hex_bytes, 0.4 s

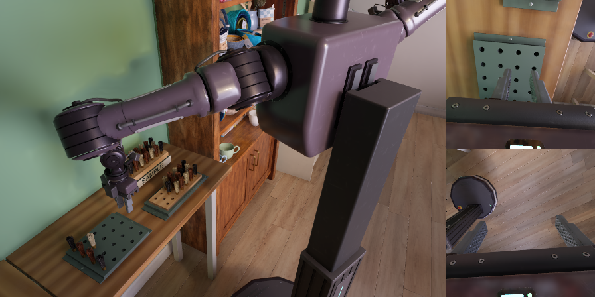R 609 348 1157, 0 100 0, 79 0 61, 110. L -314 709 704, 0 100 0, 87 1 -50, 29. Base. Camera 839, 0 56 83, 100 -1 0

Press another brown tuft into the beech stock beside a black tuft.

8007FB7FE80080080000036D7BF8BC800800800BC9800800800
